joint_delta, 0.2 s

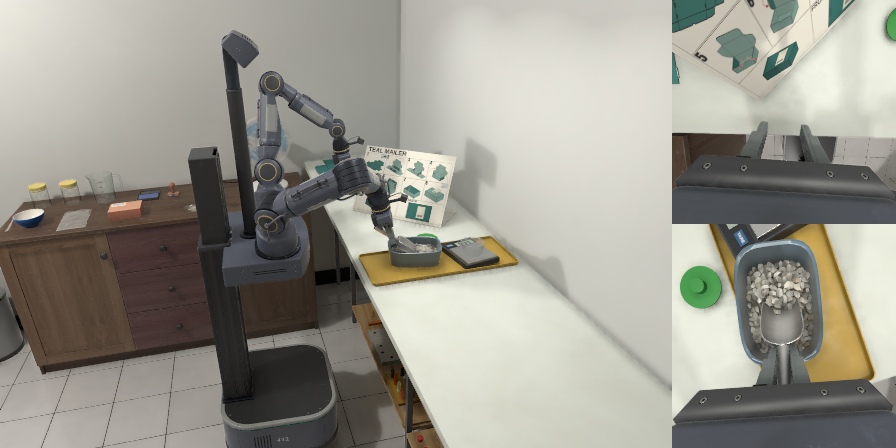R joints 27 49 53 114 -87 62 86, 472 -144 91, 30 -6 -95, -21 -98 0, 16. L joints -7 7 -14 120 -25 44 8, 389 280 182, 17 0 -98, 0 -100 0, 46. Torso joints 580. Base. Camera 47 -1743 935, 12 90 -43, 99 -16 -4

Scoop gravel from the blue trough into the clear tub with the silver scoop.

R486517456533344480613484 L499498501499500503500500 T499 B500500500
